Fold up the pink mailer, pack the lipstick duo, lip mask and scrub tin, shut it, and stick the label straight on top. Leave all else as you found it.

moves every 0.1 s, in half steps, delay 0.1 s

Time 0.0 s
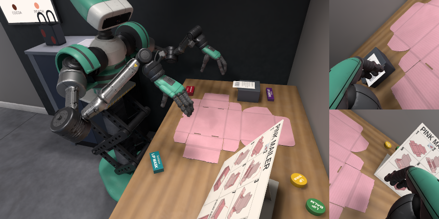C535 R502609411501600500589500455096t515488623i521606624m504606625r487607622l472604602e415598379 L555619507500600500411500545096t515512623i521394624m504394625r487393622l472396602e501619581

hold
R500492500e503504505 L500492500
R498474502e507504514 L498474502e496478499
R498458502e508496522 L498458502e494460501
R498454502e507488526 L498454502e490452500
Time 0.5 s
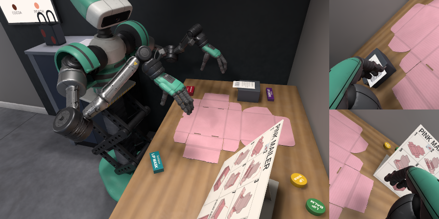C535 R502607411500600500589500455096t515488623i521606624m504606625r487607622l472604602e416598381 L555617507500600500411500545096t515512623i521394624m504394625r487393622l472396602e501617580

R500462502e505492526 L500464500e490458500
R500480500e507504524 L500480498e492474498
R502498498e507516516
Re507514508 L502504498
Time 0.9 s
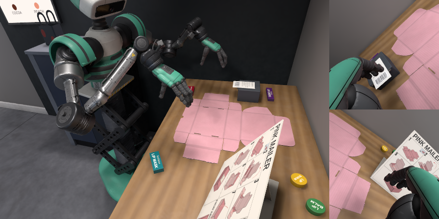C535 R502599411501600501589500455096t515488623i521606624m504606625r487607622l472604602e418597386 L555609507500600500411500545096t515512623i521394624m504394625r487393622l472396602e499609580

hold
hold
L498496502
R506514501500496500500t500505501i500495501m500495500r500495500l500497502 L509508514t500495501i500505501m500505500r500505500l500503502
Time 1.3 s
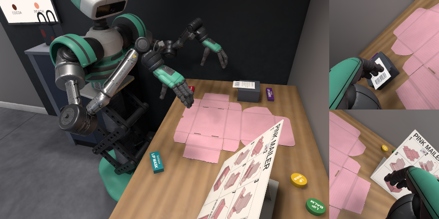C535 R503600411500600500589500455096t515488623i521606624m504606625r487607622l472604602e418599387 L555610507500600500411500545096t515512623i521394624m504394625r487393622l472396602e499609580

R524550501500488500500t500510501i500490501m500489500r500489500l500492504 L536536540500496500500t500490501i500510501m500511500r500511500l500508504
R537580500500482500500t500511501i500487501m500488500r500488500l500491504 L561558562500494500500t500492501i500512501m500512500r500512500l500509505
R543590501500478500500t500512500i500489500m500488500r500488500l501492504 L571566572500494500500t500494500i500505500m500505500r500505500l500507503
R543590501500478500500t500508501i500497500m500498500r500495500 L569566572500494500500t500495500i500503500m500504500r500504500l500501500
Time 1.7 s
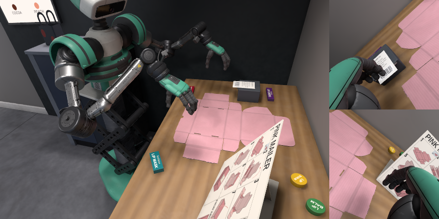C535 R508611411500600500593500463080t515499624i521593626m504595625r488595622l472596606e417602388 L564618516500600500410500543082t515503624i521406626m504405625r488405622l472404607e496610584

R543592501498478500500t500501500m500499500r500499500l500496502 L567564571t500491501i500503500m500502500l500501501
R541592498498478498500t500503500i500499500m500499500r500498500 L567564571500494498500t500498500i500501500r500501500
R541592500500478498500t500517499i500491500m500494500 L569564572500494498500t500492500i500503500m500502500r500501500
R535574501500482498500t500499500i500499500m500499500r500499500 L555554559500494498500t500502500i500500499m500501500
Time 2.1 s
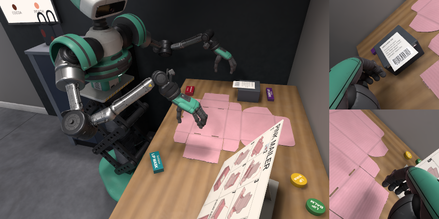C535 R516629411500600500598500478070t515506625i521590626m504591625r488590622l472591609e416607391 L578631530499600500408500539073t515496625i521408626m504407625r488407622l472406607e492610589

R520540500t500496500i500501500m500499500r500499500 L530528531i500499500
L509508508
Rm500499500
hold
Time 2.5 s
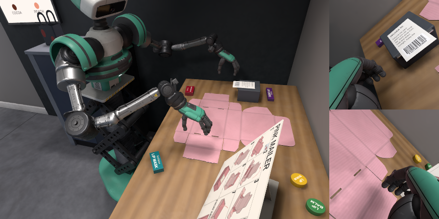C535 R520637411500600500599500484068t515506625i521589626m504589625r488589622l472591609e416610393 L584637536500600500407500538075t515498625i521408625m504408625r488408622l472406607e491611589

Li500501500
hold
B498497501
B493490504
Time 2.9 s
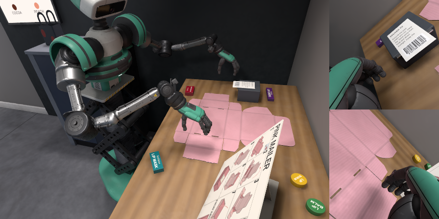C535 R520637411500600500599500484068t515506625i521589626m504589625r488589622l472591609e416610393 L584637536500600500407500538075t515498625i521408625m504408625r488408622l472406607e491611589

B488481507
B483474510
B479467513
B475461515
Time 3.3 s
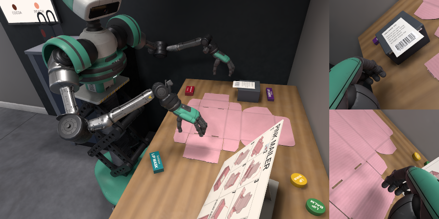C535 R514637408500600500599500486068t515506625i521589626m504589625r488589622l472591609e411610389 L574637535500600500407500535075t515498625i521408625m504408625r488408622l472406607e483611586

B473457517
B471455518
B471453518
B470453518
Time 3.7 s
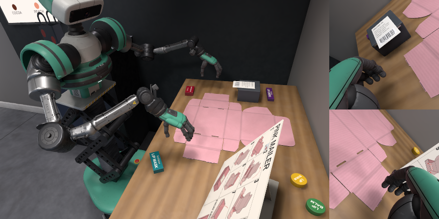C535 R502637403500600500600500490068t515506625i521589626m504589625r488589622l472591609e399610378 L557637532500600500405500531075t515498625i521408625m504408625r488408622l472406607e462611579

B472455518
B474459516
B477464514
B480470512
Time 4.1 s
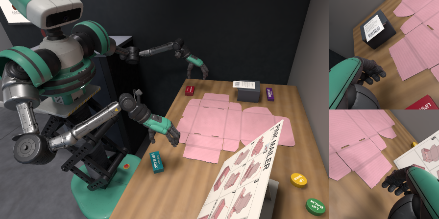C535 R486637395501600500600499496068t515505625i521589626m504589625r488589622l472591609e387610367 L535637527501600500404501526075t515498625i521408625m504408625r488408622l472406607e439611570

B485477509
B490484506
hold
hold
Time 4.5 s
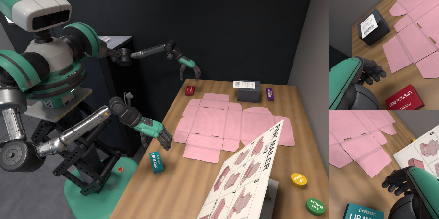C535 R480637392501600500600499498068t515505625i521589626m504589625r488589622l472591609e380610360 L525636525501600500403501524075t515498625i521408625m504408625r488408622l472406607e427611565

hold
R502500502
hold
hold
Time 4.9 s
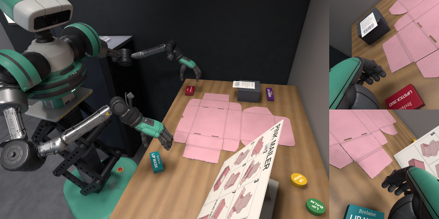C535 R481637393500600500600500498068t515505625i521589626m504589625r488589622l472591609e380610360 L526637526500600500403500524075t515498625i521408625m504408625r488408622l472406607e427611565

hold
hold
R500520502 L502520502
R499538504 L502540502
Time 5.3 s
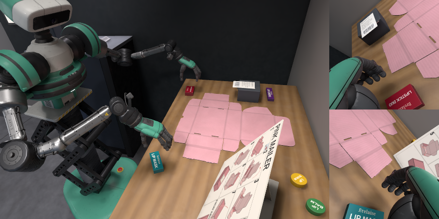C535 R481637392500600500600500498068t515505625i521589626m504589625r488589622l472591609e380610360 L526637525500600500403500524075t515498625i521408625m504408625r488408622l472406607e427611564

R497550504 L500552502
R500544500500500500500 L500546502
R500530500 L500528502
R500510500
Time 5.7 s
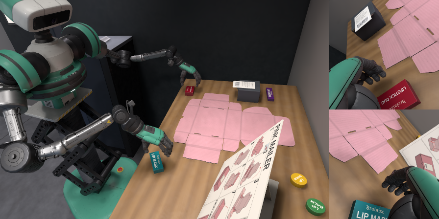C535 R480646393500600500600500498068t515505625i521589626m504589625r488589622l472591609e378613361 L526646526500600500403500524075t515498625i521408625m504408625r488408622l472406607e425613564

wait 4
L500498498
hold
hold
hold
R495500495500492500500
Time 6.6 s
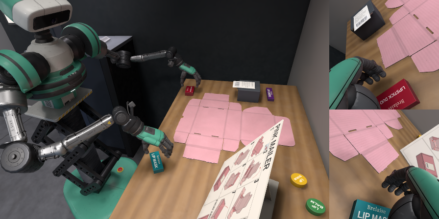C535 R480647393500600500600500498068t515505625i521589626m504589625r488589622l472591609e378613361 L526647526500600500403500524075t515498625i521408625m504408625r488408622l472406607e425613563

R488502491500482500500
R484502488500478500500
R486502489500478500500
R491500492500486500500
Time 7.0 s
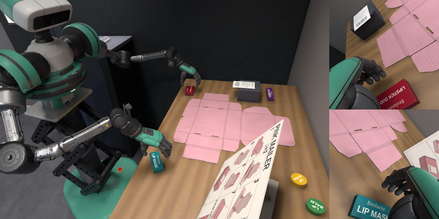C535 R479647392500600500600500506068t515505625i521589626m504589625r488589622l472591609e376612359 L526647526500600500403500524075t515498625i521408625m504408625r488408622l472406607e425613563

hold
hold
hold
R500508500t500503500i500496500m500495500r500495500l500495501 L498512502500494500500t500498500i500504500m500505500r500505500l501510502
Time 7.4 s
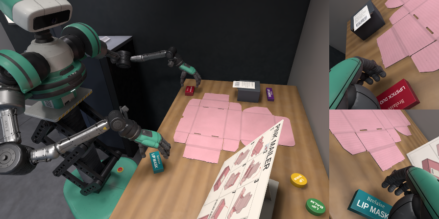C535 R477647390500600500599500514068t515505625i521589626m504589625r488589622l472591609e374611358 L526647526500600500403500524075t515498625i521408625m504408625r488408622l472406607e425613563

R500520500 L496522501500488500500
R498530500t500503500i500496500m500495500r500495500l500496500 L496532499i500504500m500505500r500505500l500508501
R500532500t500503500i500496500m500495500r500495500l500497499 L500532500500496500500t500498500i500505500m500505500r500505500l500505500
R500530500t500503500i500496500m500495500r500495500l500497500 L500532500m500505500r500505500l500504500
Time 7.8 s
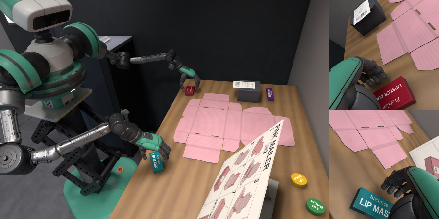C535 R477652390500600500599500514060t515508625i521584626m504583625r488583622l472585609e374612358 L525652526500600500402500519068t515496625i521413625m504414625r488413622l473417609e424615563

R500524500t500503500i500495500m500495500r500495500l500495500 L500524500t500498500i500505500m500505500r500505500l500504500
R498512500t500504500i500495500m500495500r500495500l500495500 Lt500498500i500505500m500505500r500505500l500504500
Rt500504500i500495500m500495500r500495500l500496500 L500504502t500498500i500505500m500505500r500505500l500504500
Rt500504500i500495500m500495500r500495500l500495500 Lt500497500i500505500m500505500r500505500l500504500
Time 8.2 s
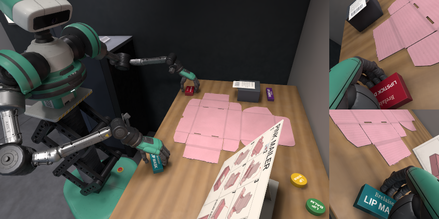C535 R477656390500600500599500514051t515512625i521579626m504577625r488577622l472580609e373614359 L525656526500600500402500518060t515494625i521419625m504419625r488419622l473422609e423616562

R500500500t500504500i500494500m500495500r500495500l500495500 Li500505500m500505500r500505500l500504500
Rt500505500i500494500m500495500r500495500l500495500 Lt500497500i500505500m500505500r500505500l500504500
Rt500505500i500494500m500495500r500495500l500495500 Lt500497500i500505500m500505500r500505500l500504500
Rt500501500i500494500m500495500r500495500l500495500 Lt500496500i500505500m500505500r500505500l500504500
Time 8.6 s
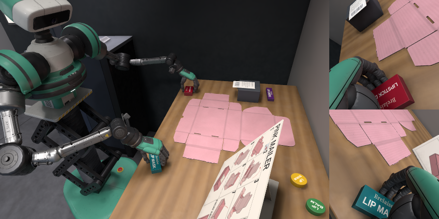C535 R477656390500600500599500514039t515517625i521571626m504570626r488571622l472573609e373614359 L525656526500600500402500518050t515491625i521426626m504426625r488426622l473427609e423616562

Ri500494500m500500499r500500499l500495500 Lt500501500i500505500m500501500r500505500l500505500
Rt500507499i500498499m500499499r500499500l500495500 Lt500498500i500501500m500501500r500501500l500503500
Rt500515497i500496498m500498499r500499500 Lt500490499i500503499m500502499r500501500
Rt501521496i500493498m500495499r500498500 Lt500483498i500505498m500504498r500501500
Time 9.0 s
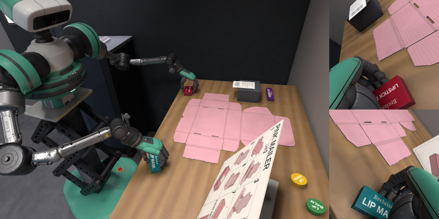C535 R477656390500600500599500514037t515517625i521568626m504569625r488569622l472566609e373614359 L525656526500600500402500518048t516492625i521429626m504428626r488429622l473432609e423616562

R500498500i500491498r500497499 L500496500t500480497i500509498m500505498r500502499
R500488500i500490497m500494498r500496499l500499500 L500486500t500482498r500503499
R500474500i499489497 L500474500t499481498i500511498m500507499l500502500
R500462500 L500464500
